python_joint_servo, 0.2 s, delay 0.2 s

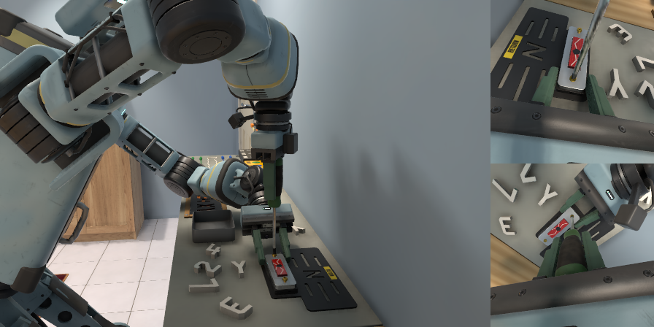R joints -24 137 55 116 -70 71 97, 454 -213 159, 1 1 -100, 57 82 1, 29. L joints 75 1 -62 80 -103 52 -43, 457 -212 20, -9 -86 -50, -99 10 -1, 42. Torso joints 378. Base. Camera 235 -927 381, 22 95 -22, 97 -23 -1
right.servo_j([-0.414, 2.391, 0.953, 2.032, -1.214, 1.245, 1.692])
right.gripper.move(0.029)
left.servo_j([1.301, 0.012, -1.084, 1.398, -1.795, 0.913, -0.758])
left.gripper.move(0.042)
torso.move(0.378)
base.move(0.000, 0.000, 0.000)

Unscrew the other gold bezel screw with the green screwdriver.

right.servo_j([-0.488, 2.344, 1.038, 2.043, -1.268, 1.296, 0.849])
right.gripper.move(0.000)
left.servo_j([1.301, 0.011, -1.084, 1.396, -1.795, 0.913, -0.759])
left.gripper.move(0.030)
